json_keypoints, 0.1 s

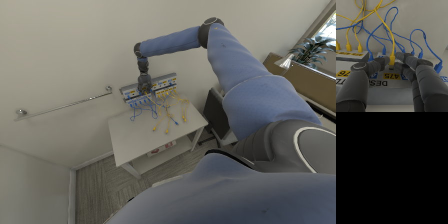R 906 -211 251, 3 8 -100, -7 99 8, 9, tips 0 -16 176, 15 16 178, -15 15 178. Base. Head -27 51. Camera 127 -41 923, 56 -28 -78, -45 -89 0
{"arm": {"points": [901.7, -220.2, 370.9, 906.5, -225.5, 250.2, 904.5, -196.2, 252.4], "thumb": [0.0, -16.2, 176.2], "index": [15.2, 16.4, 178.2], "middle": [-15.2, 15.0, 178.2]}, "base": [0.0, 0.0, 0.000], "head": [-0.470, 0.889]}

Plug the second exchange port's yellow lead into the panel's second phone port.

{"arm": {"points": [902.0, -216.9, 370.4, 906.4, -219.7, 250.1, 905.1, -199.8, 251.2], "thumb": [0.0, -4.2, 171.2], "index": [15.2, 6.5, 174.3], "middle": [-15.2, 5.6, 173.9]}}
